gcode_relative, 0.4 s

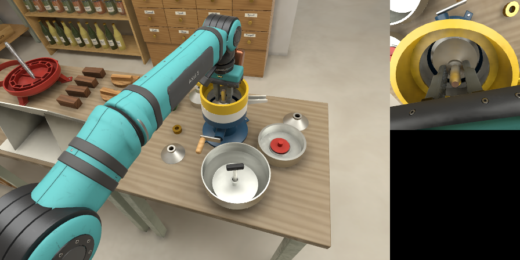R 834 -269 174, 0 0 -100, 26 97 0, 29. Camera 274 -343 721, 60 20 -78, 18 -98 -12

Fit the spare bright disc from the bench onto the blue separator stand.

G91 G1 X0.5 Y0.4 Z-5.6 A0.0 B0.0 C0.0 S0.2
